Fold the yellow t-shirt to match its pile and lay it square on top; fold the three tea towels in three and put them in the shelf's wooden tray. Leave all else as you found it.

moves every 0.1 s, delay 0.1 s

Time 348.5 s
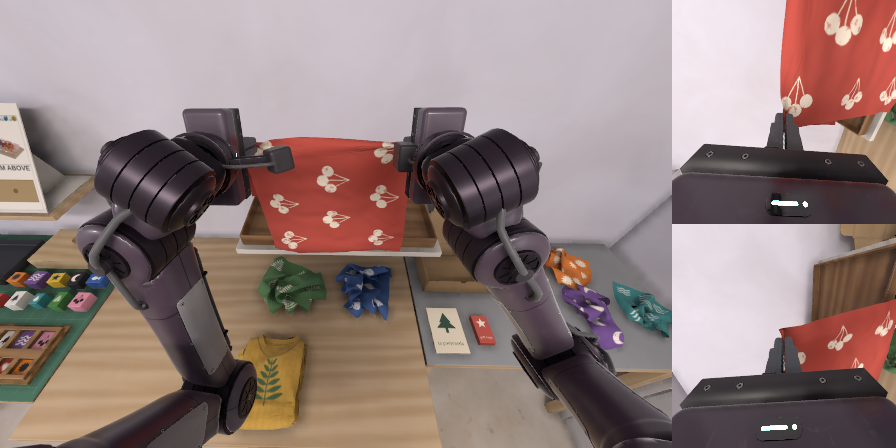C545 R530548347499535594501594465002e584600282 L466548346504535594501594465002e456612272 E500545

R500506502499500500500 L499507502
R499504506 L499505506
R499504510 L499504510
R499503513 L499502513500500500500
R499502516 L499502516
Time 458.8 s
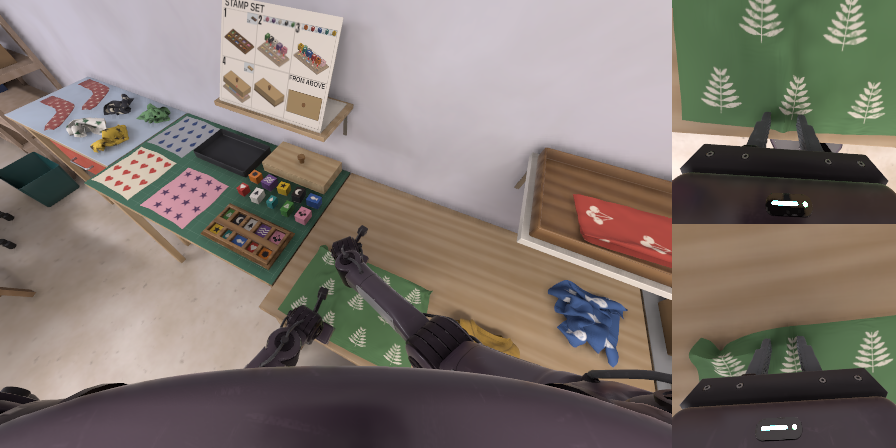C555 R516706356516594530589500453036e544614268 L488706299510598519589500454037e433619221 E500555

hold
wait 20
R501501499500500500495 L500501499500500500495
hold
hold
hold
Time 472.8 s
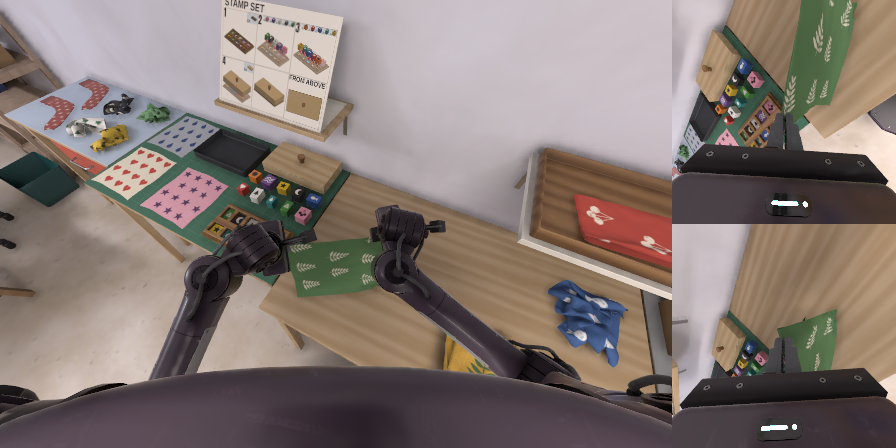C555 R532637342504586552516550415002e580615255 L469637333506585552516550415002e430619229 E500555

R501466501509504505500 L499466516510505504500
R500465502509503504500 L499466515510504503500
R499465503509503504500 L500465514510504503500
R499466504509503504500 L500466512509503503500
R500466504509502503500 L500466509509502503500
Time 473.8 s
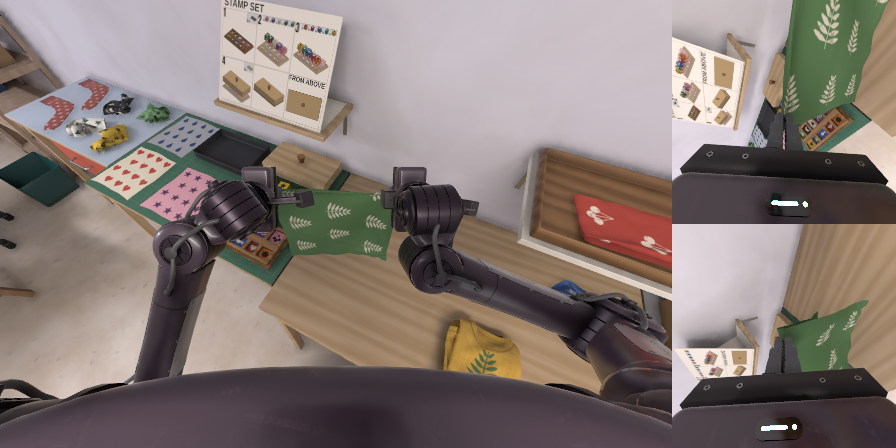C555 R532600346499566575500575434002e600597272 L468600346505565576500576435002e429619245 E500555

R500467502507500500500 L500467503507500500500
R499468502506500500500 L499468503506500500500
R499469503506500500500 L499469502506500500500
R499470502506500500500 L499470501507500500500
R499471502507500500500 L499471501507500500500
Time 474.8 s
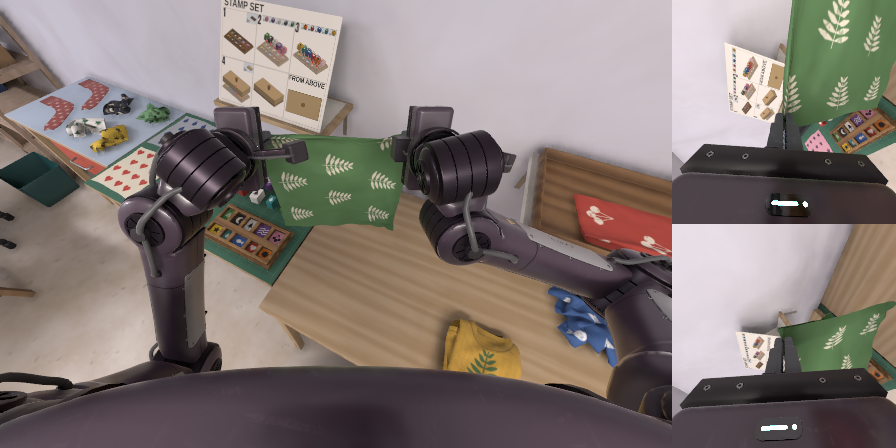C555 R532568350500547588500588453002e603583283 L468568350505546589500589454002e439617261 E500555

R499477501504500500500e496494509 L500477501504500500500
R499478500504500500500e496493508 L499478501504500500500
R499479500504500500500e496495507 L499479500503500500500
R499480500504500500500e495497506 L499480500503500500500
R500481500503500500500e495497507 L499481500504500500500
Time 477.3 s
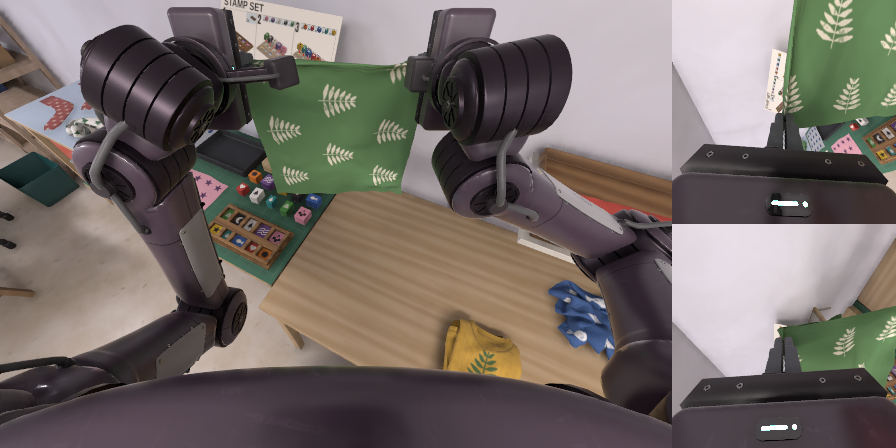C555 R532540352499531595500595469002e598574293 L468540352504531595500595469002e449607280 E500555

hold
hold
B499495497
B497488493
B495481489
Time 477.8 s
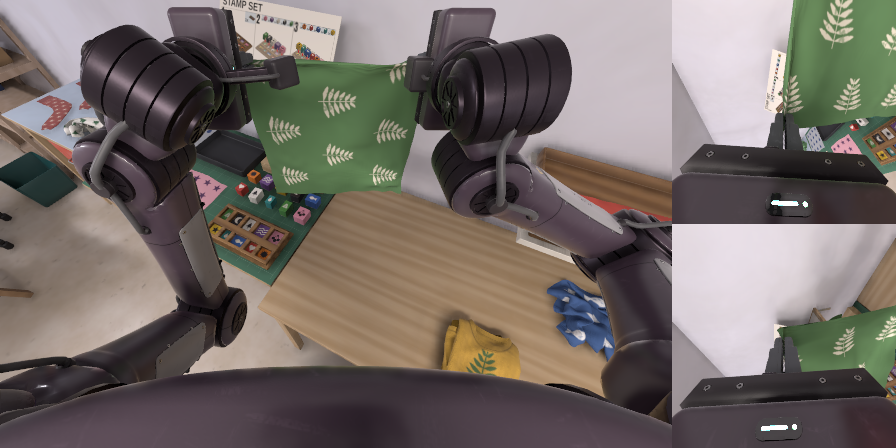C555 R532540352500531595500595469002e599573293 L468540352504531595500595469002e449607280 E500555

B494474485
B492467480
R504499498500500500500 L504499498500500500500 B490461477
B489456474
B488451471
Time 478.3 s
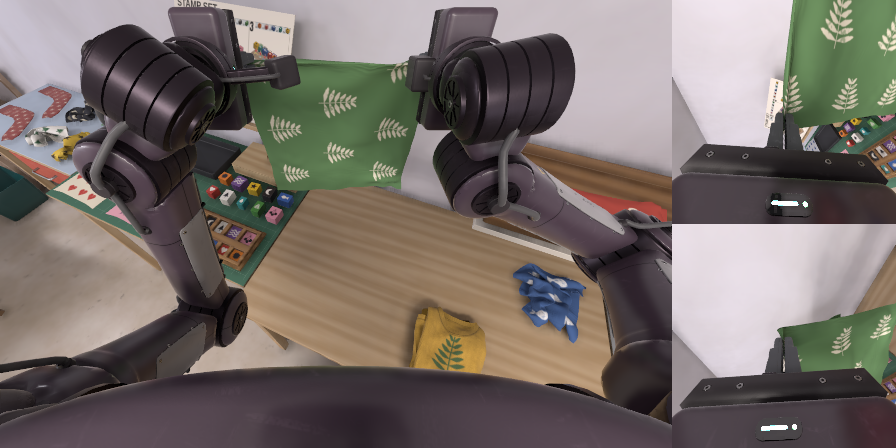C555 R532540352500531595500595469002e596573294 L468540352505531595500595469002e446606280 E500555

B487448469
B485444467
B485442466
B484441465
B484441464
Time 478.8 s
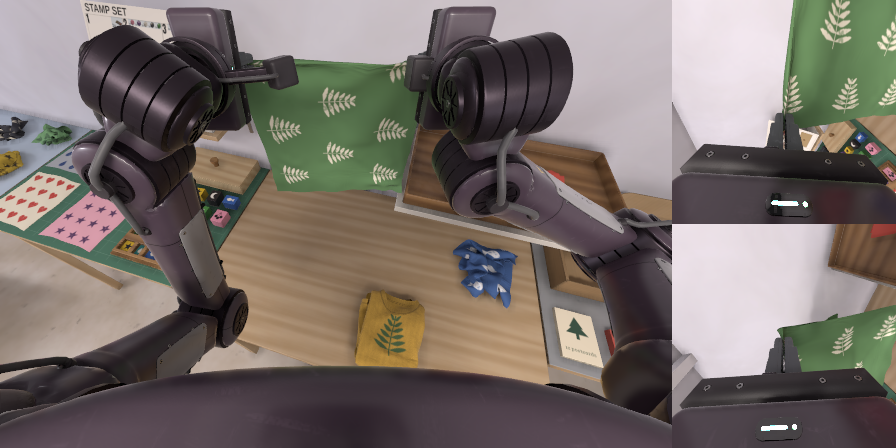C555 R532540352500531595500595469002e594573295 L468540351505531595500595469002e445607280 E500555

B484440464
B485441465
B486444467
B487447469
B488451471
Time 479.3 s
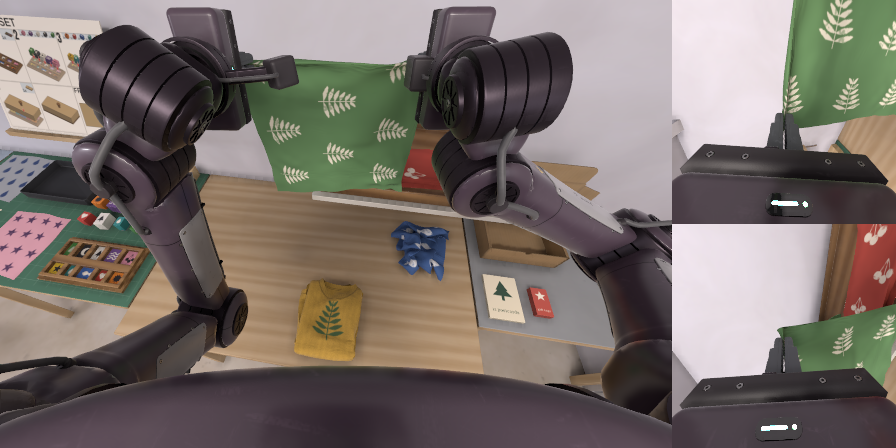C555 R531540352500531595500595469002e594573295 L468540352504531595500595469002e445607280 E500555

B488455473
B490461476
B492466480
B493473484
B495479488
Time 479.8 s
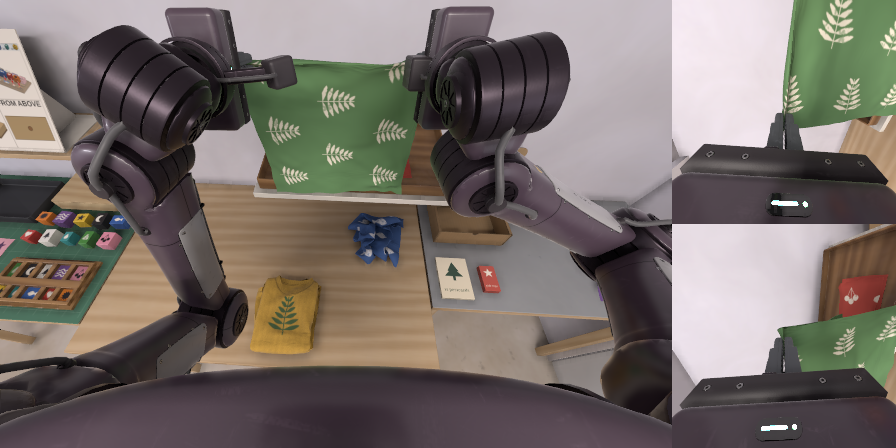C555 R531540352499531595500595469002e595573295 L467539352504531595500595469002e446607281 E500555

B497486492
B499494496
hold
hold
hold
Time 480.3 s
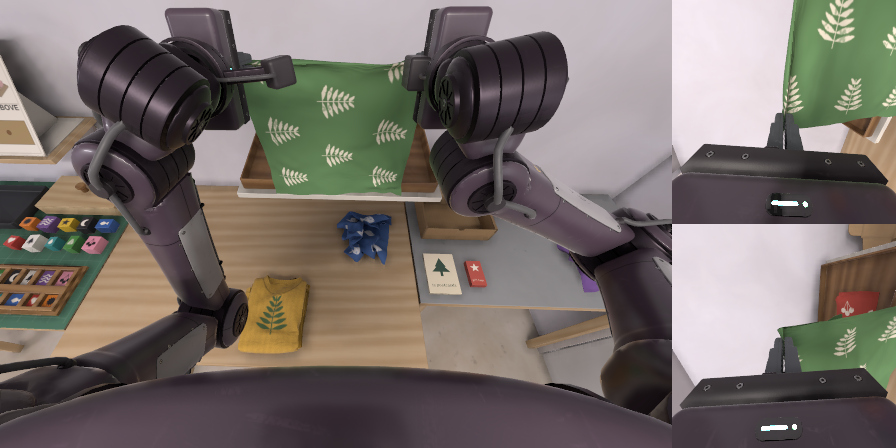C555 R531540352500531595500595469002e597573293 L467540352504531595500595469002e449607280 E500555

hold
hold
hold
hold
hold
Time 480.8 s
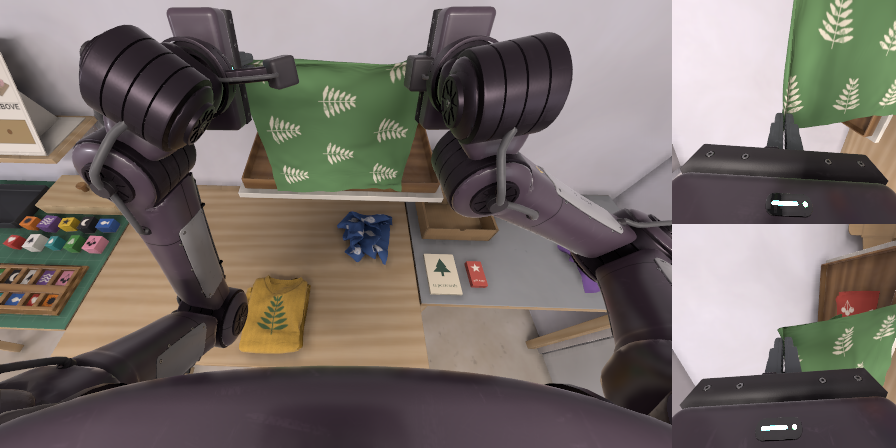C555 R532540352500531595500595469002e598573293 L468540352505531595500595469002e449607280 E500555

hold
hold
hold
hold
hold
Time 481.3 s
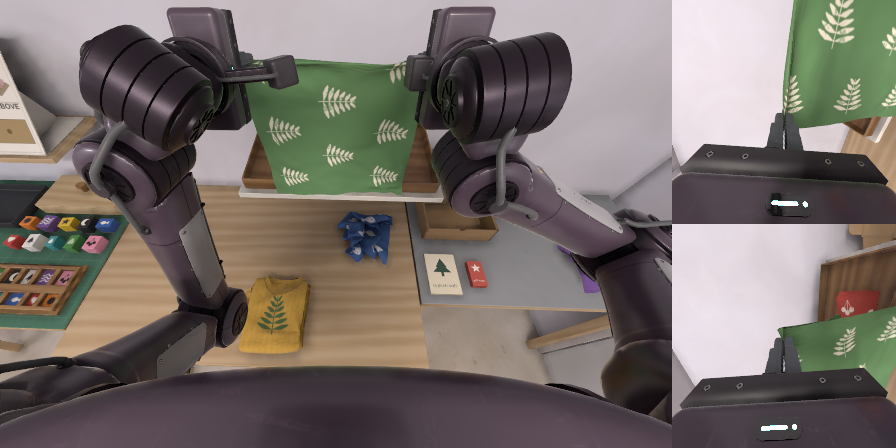C555 R532540352500531595500595469002e598573293 L468540352505531595500595469002e449607280 E500555

hold
hold
hold
hold
hold
hold
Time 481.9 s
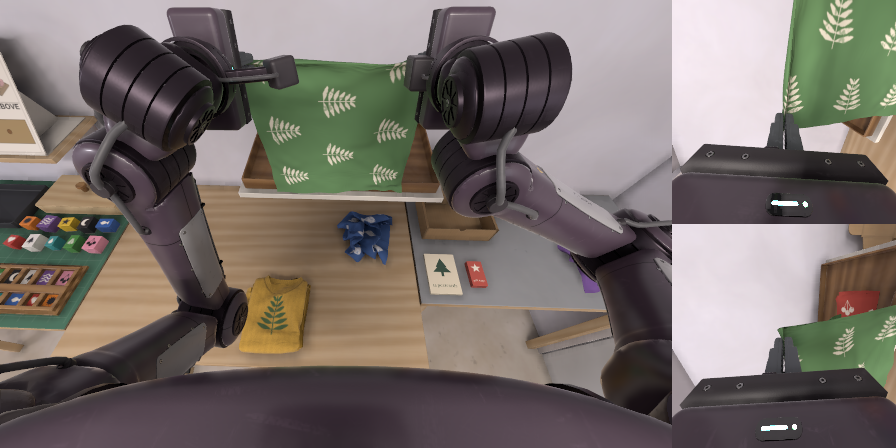C555 R532540352500531595500595469002e598573293 L468540352505531595500595469002e449607280 E500555

hold
hold
hold
R500502498 L500502498
R500506498 L500506498
R501507498499500500500 L501507499499500500500
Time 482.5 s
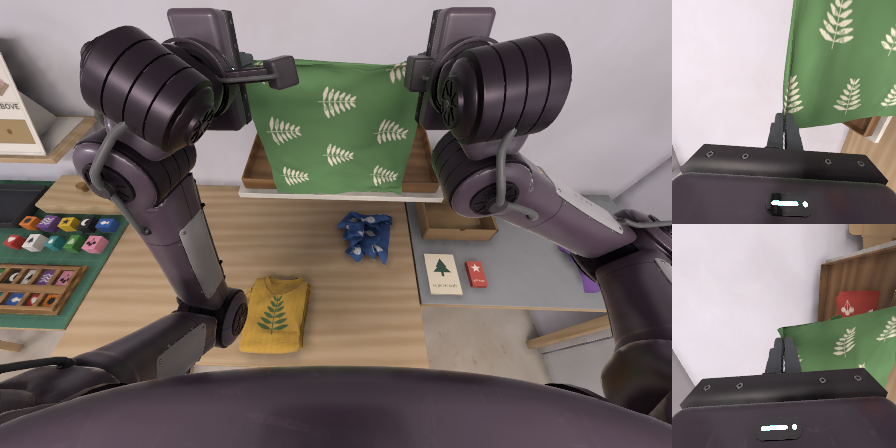C555 R532540352500531595500595469002e599574293 L468540352505531595500595469002e449607280 E500555

R501507499 L501507499
R501507499499500500500 L501508499499500500500
R500508499 L500508499
R500508499499500500500 L500508500499500500500
R500507499 L500507500
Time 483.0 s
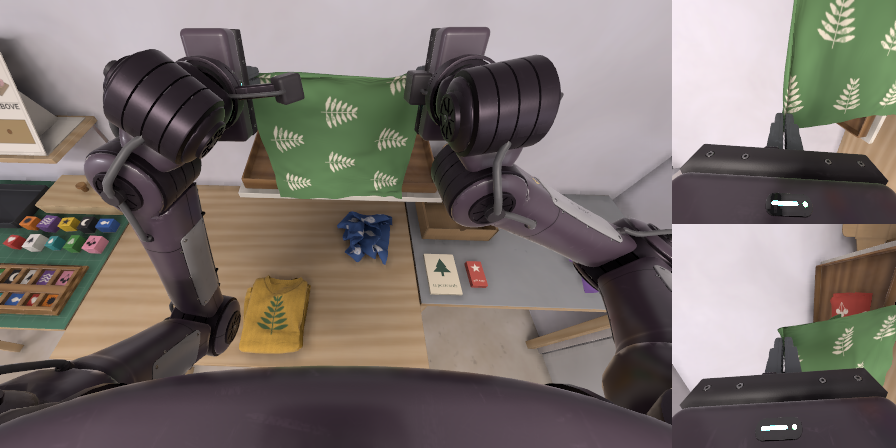C555 R532545352500533595500595467002e600576290 L469545352504532595500595468002e445609277 E500555

R500506500499500500500 L500506500499501500500
R500505501 L500505501
R500504503499500500500 L500505503499500500500
R499504505 L499504505
R499504508 L499503509499500500500
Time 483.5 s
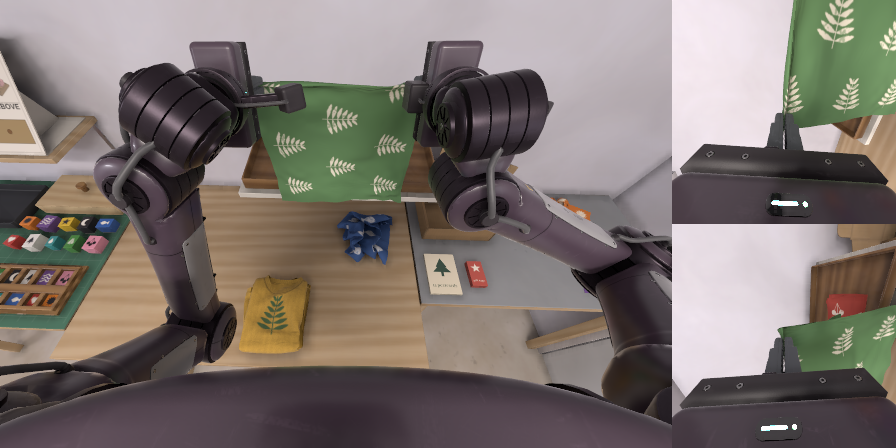C555 R533548354499535594501594465002e599578289 L469549353505534594500594466002e444610276 E500555

R499503511 L499503512
R499502514499501500500 L499502514
R499502516 L499502516499500500500
R499502518 L499502518
R499502519500500500500 L499502519
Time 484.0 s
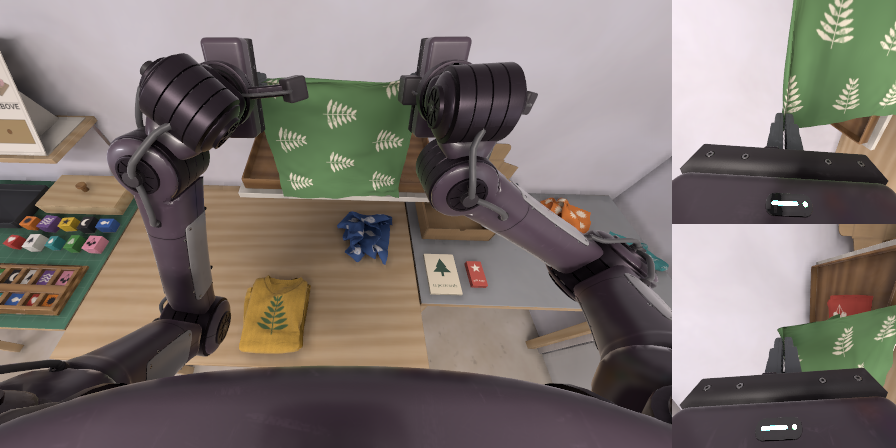C555 R533550361500536593500593464002e594583290 L469550361505536593500593464002e442608278 E500555

R499502519 L499503519500500501500
R499503518499500500500 L499503518
R499503517 L500503517499500500500
R500503517499500500500 L500504517
R500505516 L500505517499500500500
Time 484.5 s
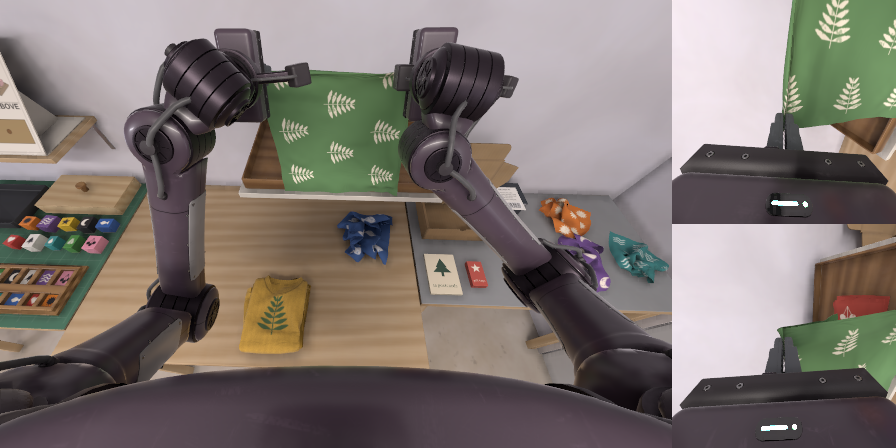C555 R533552373500538593501593462002e581592291 L469553372505537593500593462002e437605282 E500555

R500505516 L500505517
R500505517499500500500 L500505517499500500500
R500506517 L499506517
R499506517499500501500 L500505517499500500500
R500506516 L500506517
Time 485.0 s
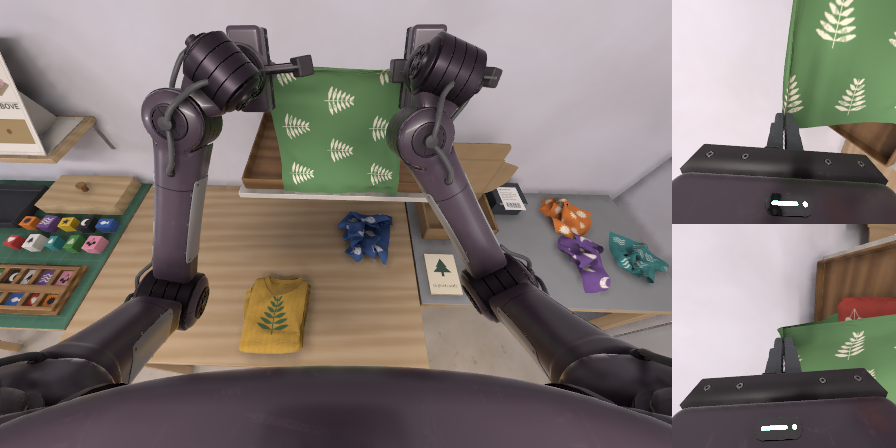C555 R533556383500540592501592460002e566599289 L469556383505539592500592461002e432601286 E500555

R500506516499500500500 L500507516499501500500
R500506516 L500507516
R500507516499501500500 L501507516499500500500
R501508515 L500507515
R501507514499500500500 L501508515498500500500
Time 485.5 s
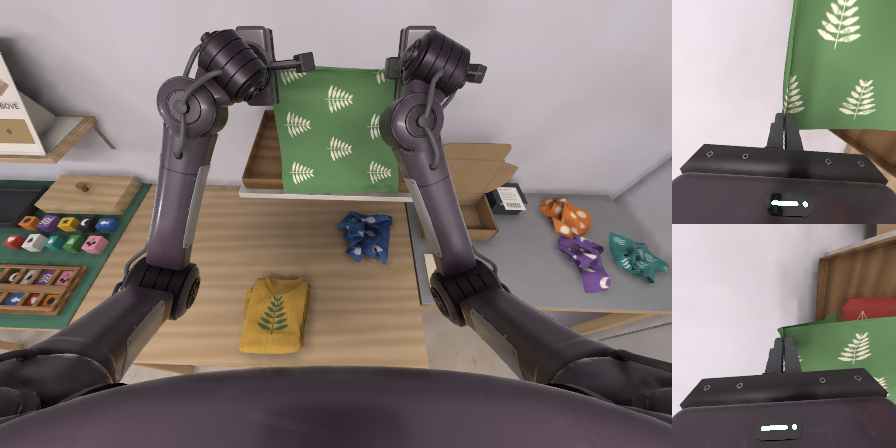C555 R533560393500542591500591458002e554600288 L469560393505541591500591458002e430597289 E500555

R500508514498500500500 L501508514497500500500
R501509513498500500500 L501508513
R501509513498500500500 L501509513498500500500
R500509512498500500500 L500509512498500500500
R501509512498500501500 L500509512498500500500
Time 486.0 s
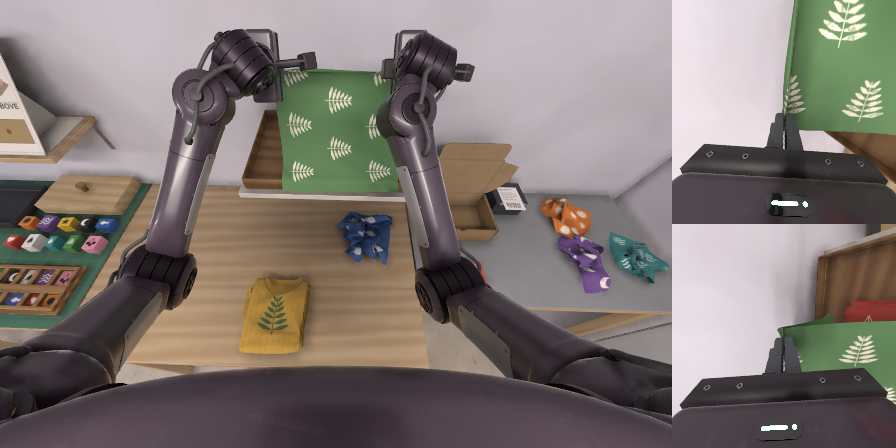C555 R532566402500545589501589455002e547599289 L469566402505545589501589455002e429594292 E500555

R500510511498500501500 L500510512498500501500
R501509511498500500500 L501510511498500500500
R501509511498500500500 L501509511498500500500
R501508511498500500500 L501508510498501500500
R501508510 L501508510
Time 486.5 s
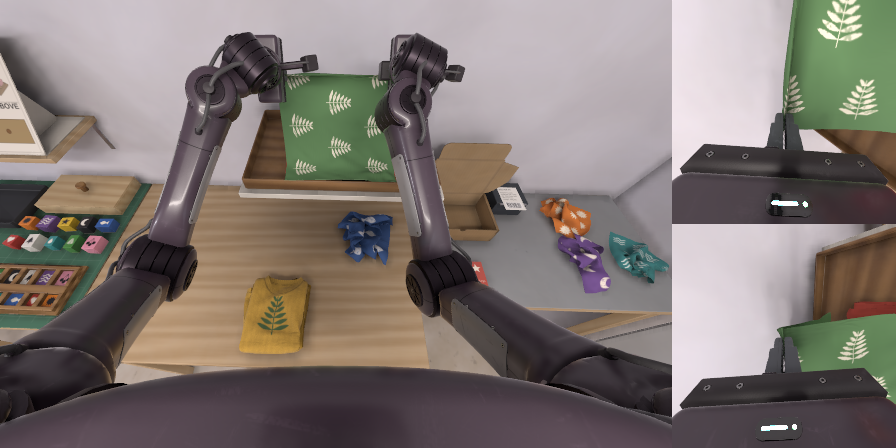C555 R532571409499549587500587451002e543596290 L469571409505549587501587451002e430591294 E500555

R501508509499500500500 L501508510499500500500
R501508509499500500500 L500508509
R501507509499500500500 L500507508499500500500
R500507508499500500500 L500507508
R501507507 L501507507499500500500
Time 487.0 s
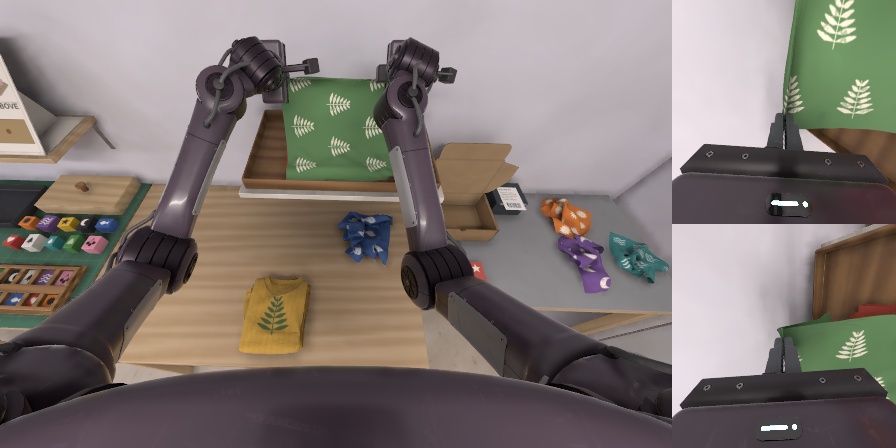C555 R532576416500551586501586449002e541593292 L469577415505551586500586449002e431588296 E500555

R501506506499500500500 L500507507
R501506506 L500506506499500500500
R501506505 L501505505
R500504504499500500500 L501504504
R500501502 L500502502
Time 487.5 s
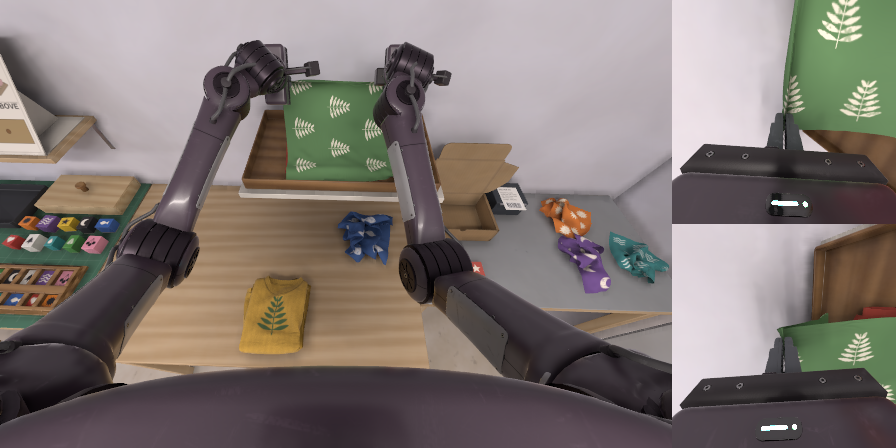C555 R533581420500553585501585447002e540591293 L469581420505552585501585447002e432586297 E500555

hold
hold
L501499498499500500500
hold
hold
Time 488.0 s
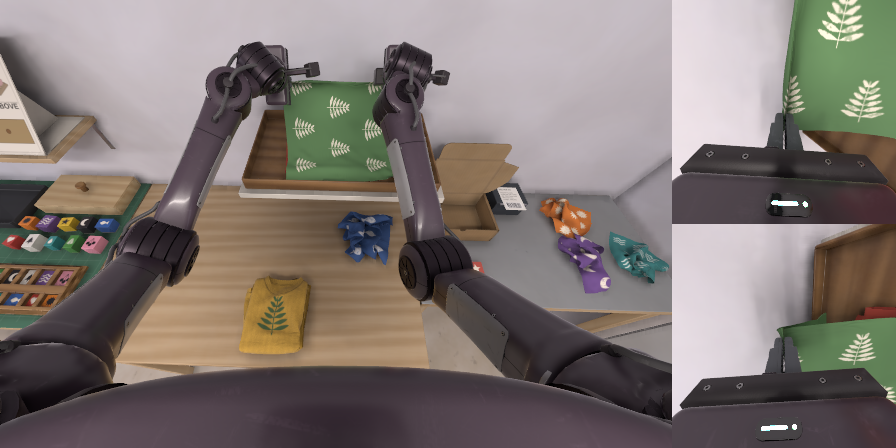C555 R532581421500553585501585447002e540590294 L469581421505553585501585447002e432586298 E500555

hold
hold
R502499498
R503498498 L502498497
hold
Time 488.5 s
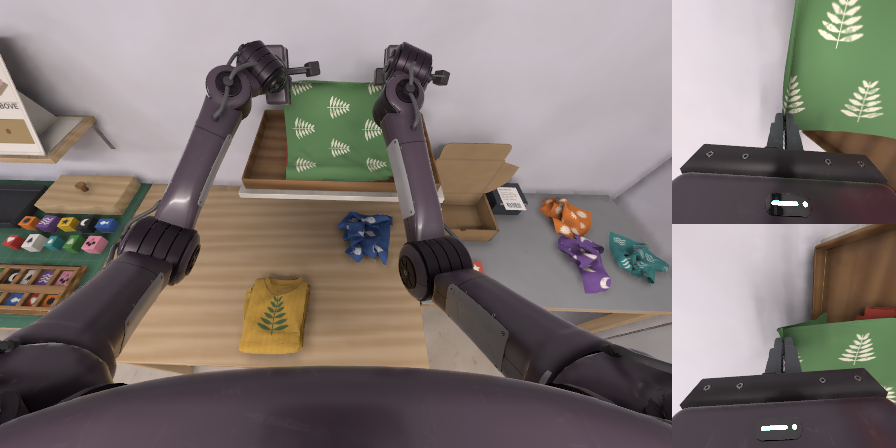C555 R533581421500553585501585447002e540590294 L469581421505553585501585447002e432585298 E500555

L502499498
hold
hold
hold
hold
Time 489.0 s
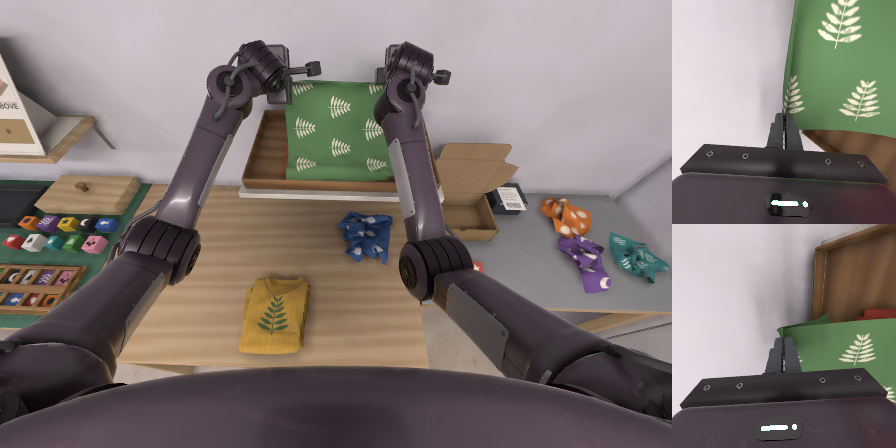C555 R533581421500553585501585447002e540590294 L470581421505553585501585447002e432585298 E500555

hold
hold
R501499500 L500499500
R500499502 L500499502
R500499504 L500499504
R500500505 L500499505
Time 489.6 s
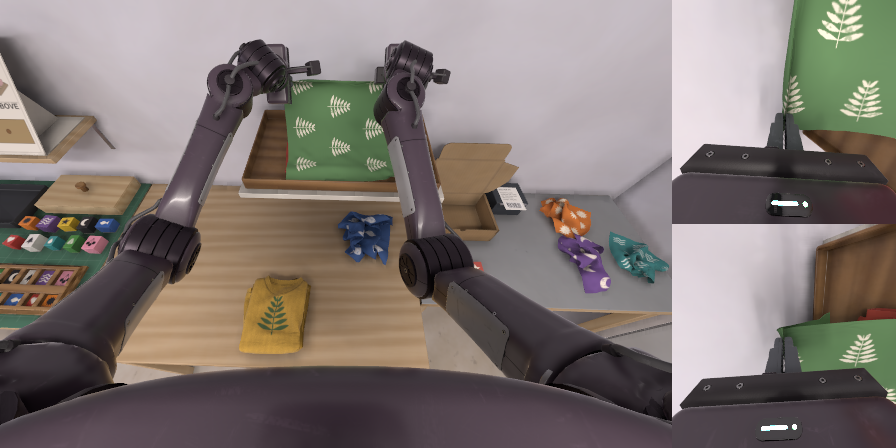C555 R533581423500553585501585447002e540590294 L469581422505553585501585447002e432585299 E500555

R500499506 L500499506
R500499506 L499498506
R500498505 L499498505
R500498504 L499498505
R500499504 L500499504
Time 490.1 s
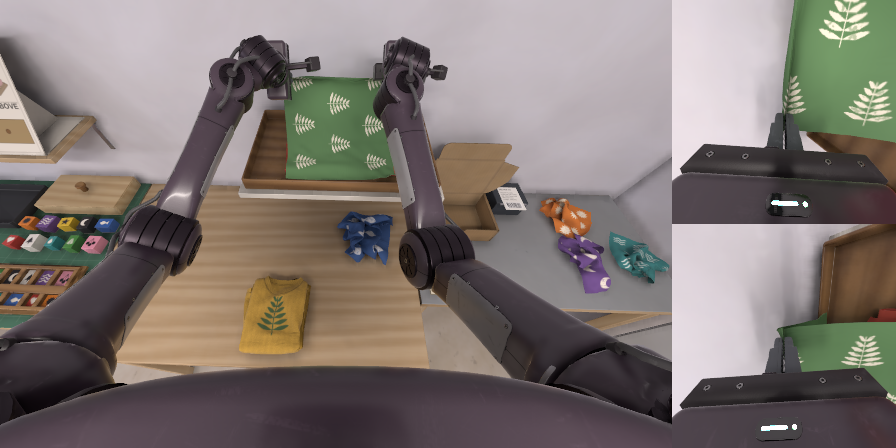C555 R532581427500553585501585447002e539586296 L469581426505553585501585447002e434582300 E500555

R500499503 L500500503
hold
hold
R501499498
hold
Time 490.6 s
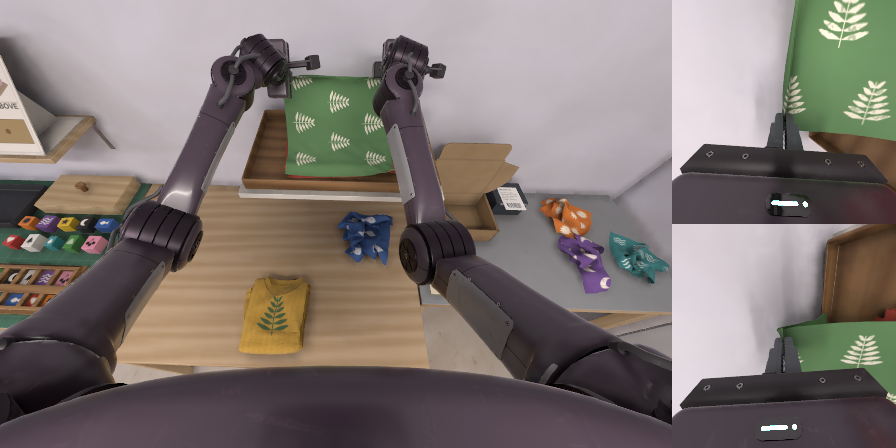C555 R532581428500553585501585447002e539585298 L469581428505553585501585447002e434580301 E500555

hold
hold
hold
hold
hold
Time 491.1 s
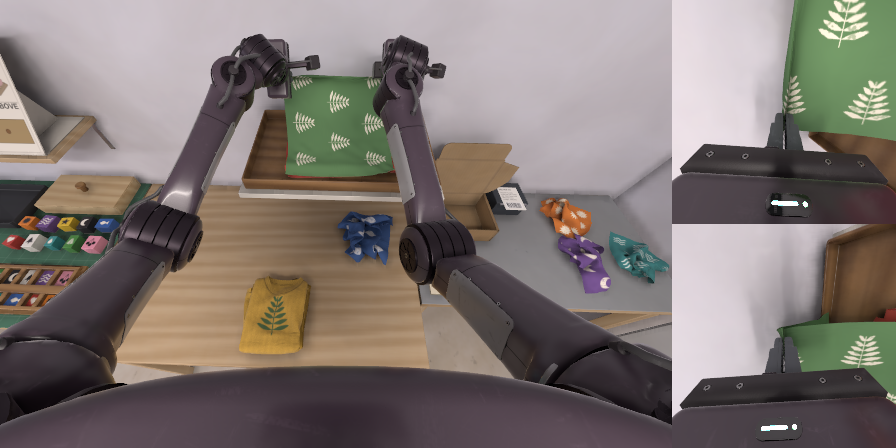C555 R532581428500553585501585447002e539584298 L469581428505553585501585447002e434580301 E500555

hold
hold
hold
hold
hold
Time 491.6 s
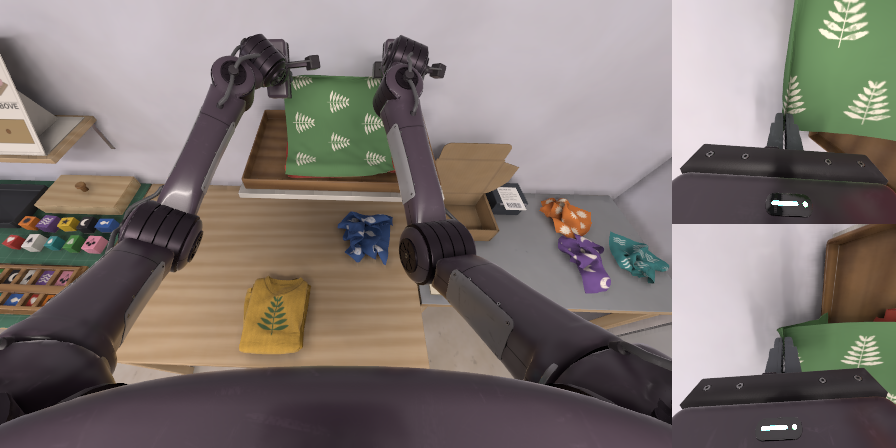C555 R532581428500553585501585447002e539585298 L469581428505553585501585447002e434580301 E500555

hold
R501498500 L501497500
R501497502 L501496502
R501497503 L501497503
R501497503 L500498503
R501497501
R501498499 L500498499
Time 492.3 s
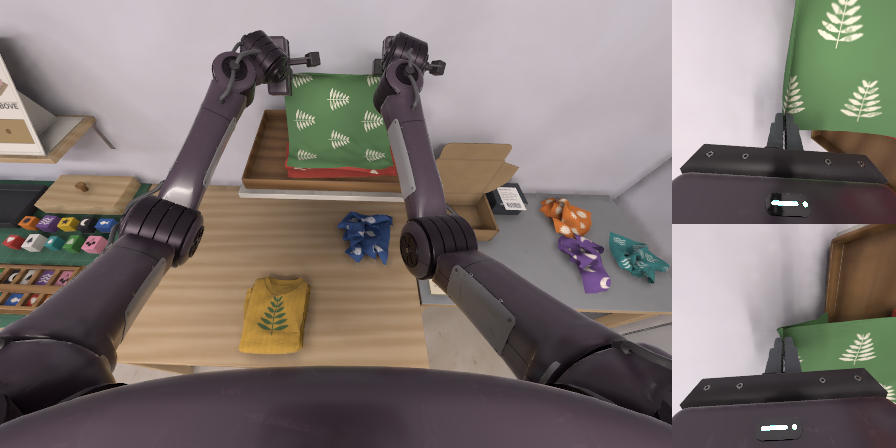C555 R532580430500553585501585447002e539582299 L469581430505553585501585447002e435578302 E500555

R501499497499500500500 L500500497499500501500
R501501494 L501501495
R501503491498500500500 L501503491498500500500
R501505489 L500505488
R501506487498500500500 L500506487498500500500
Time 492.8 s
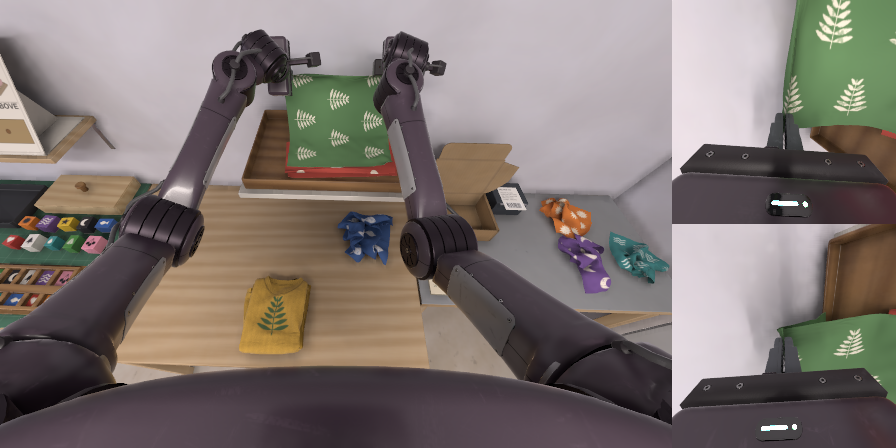C555 R532581429500555584501584445002e539583299 L469581429505555584500584445002e435579302 E500555

R500507485497500500500 L500508485497500500500
R500508484497501500500 L500507484497500500500
R501508484498501500500 L500508484497500500500
R501509484497500500500 L501508485498500500500
R501508484497500500500 L501508484498500500500
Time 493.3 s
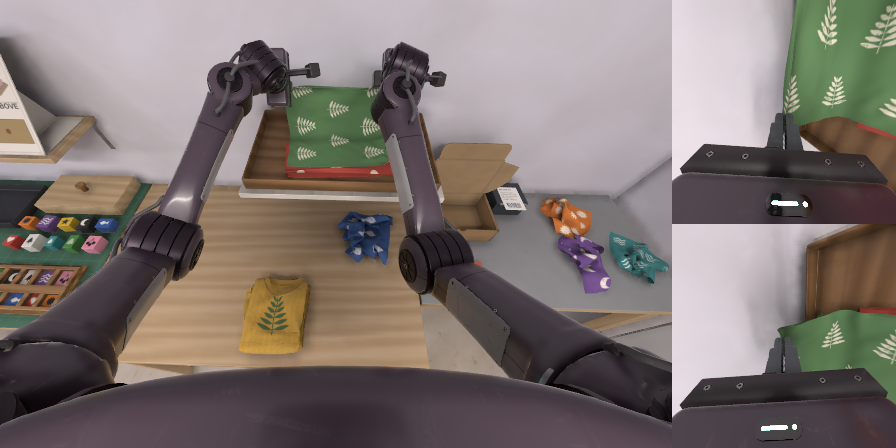C555 R532586422500558581500581442002e539589295 L469586422505559581500581441002e434584299 E500555

R501508484497500500500 L501508483497500500500
R501509483497500500500 L500508483497500500500
R501509482498500500500 L500509483497500500500
R500509482497500500500 L500510482497500500500
R501509482497500500500 L501509482497500500500
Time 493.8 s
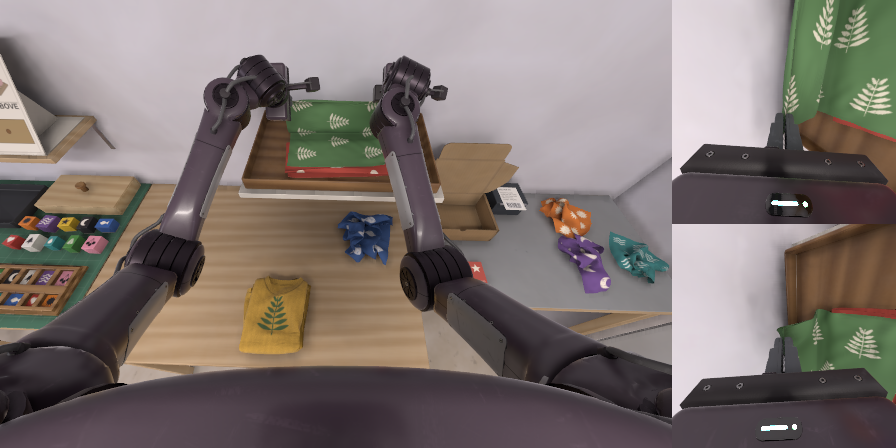C555 R532591414500562578501578438002e540595290 L469591413505562578500578438002e433591295 E500555

R501509482497500500500 L501509482497500500500
R501510482497500500500 L501509483497500500500
R501509483497500500500 L501509483497500500500
R501508484497500500500 L500509484497500500500
R501508484 L501509484
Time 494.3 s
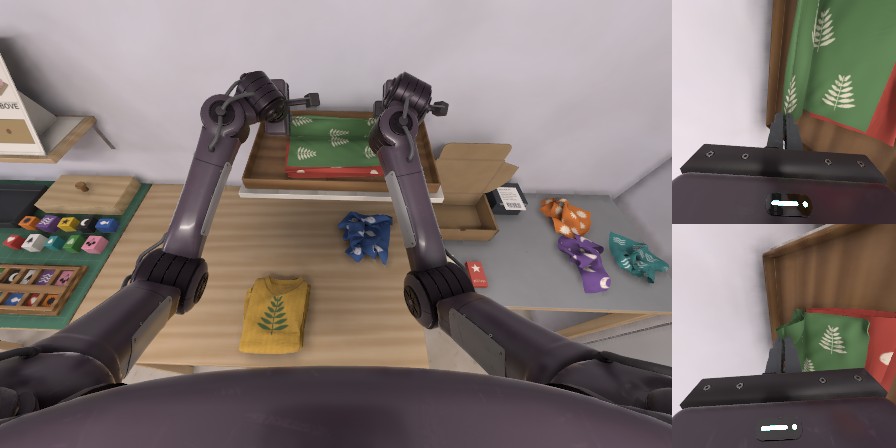C555 R532596405500567575501575433002e543600286 L469596404505566575501575434002e433597290 E500555

R500509485498500500500 L501508485498500501500
R501508485497500500500 L500507485497500501500
R501507486 L500507486497500500500
R501507486498500500500 L501507486
R500507487498500500500 L501507486498500500500
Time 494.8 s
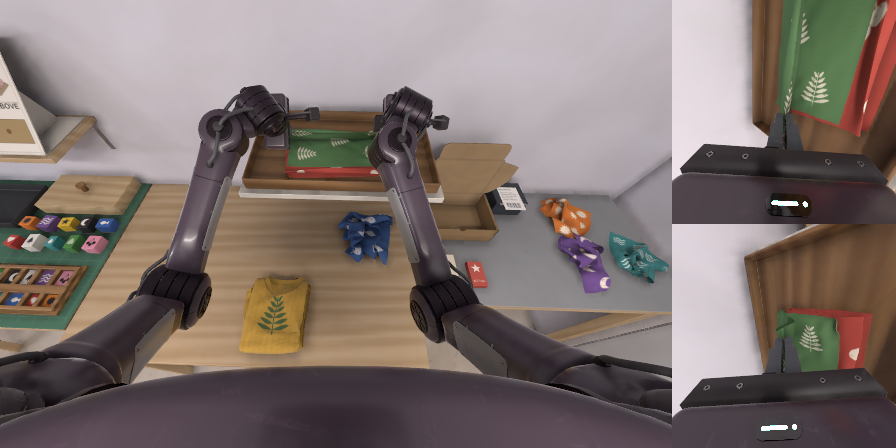C555 R532601397500569572501572431002e546605282 L469601397505570572500572430002e434602285 E500555

R500506487498500500500 L500507487498500500500
R501506487498500501500 L500507488498500500500
R501506488498500500500 L500506489498500500500
R500506489498500500500 L501505489498500500500
R500506490498500500500 L500505490
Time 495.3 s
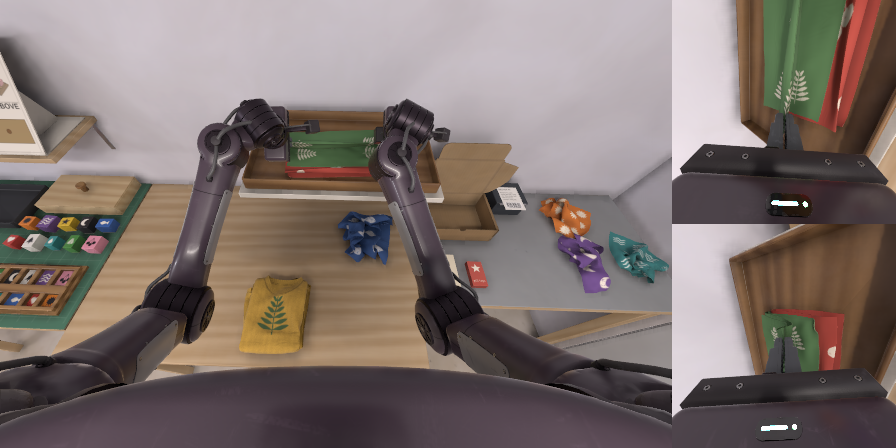C555 R532605391500572569501569428002e548608279 L469606391505572569500569428002e435606281 E500555

R501505491 L500505490498500500500
R501504491499500500500 L500504491
R500503492498500500500 L501504492499500500500
R500503493 L501504493
R501501495 L500501496499500500500
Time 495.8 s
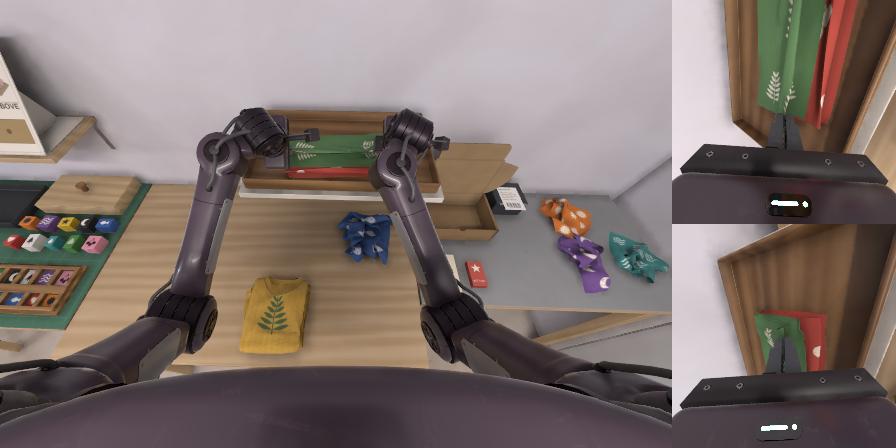C555 R532608387500574567501567426002e551609276 L469609386505574567501567426002e436608278 E500555

L500499498
hold
hold
R500499499
hold
hold
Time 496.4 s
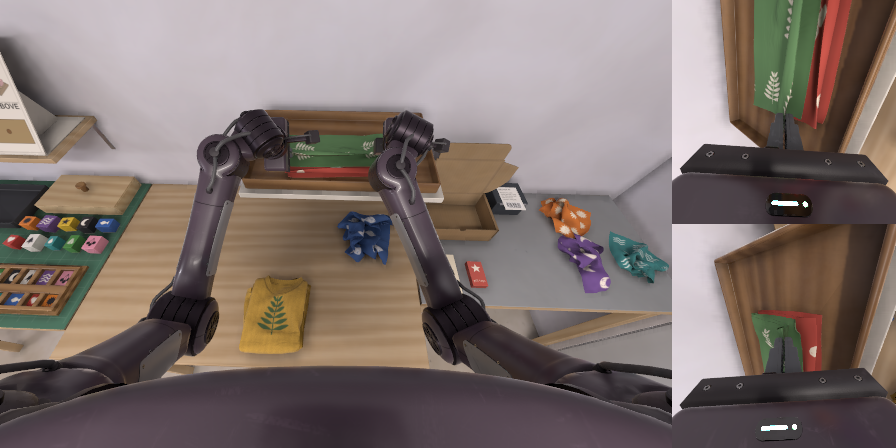C555 R532609386500574567501567426002e551610276 L469609386505574567501567425002e437608277 E500555

L499499498
hold
L500499499
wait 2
R501499497 L500499497
R501499495 L500499495
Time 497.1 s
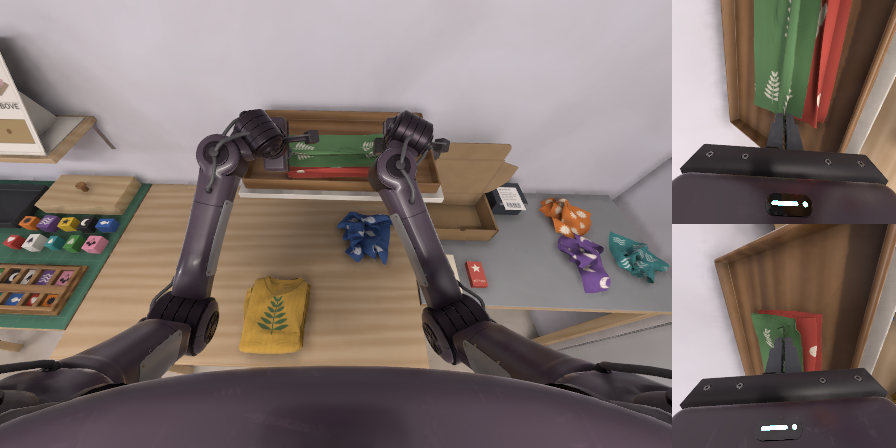C555 R532609386500574567501567426002e551610276 L469609386505574567501567425002e437608277 E500555

R500499494 L501500494
R500499494 L501500493
R501500493 L500500493
R501500493 L500500493501500500500
R500500493 L500500493
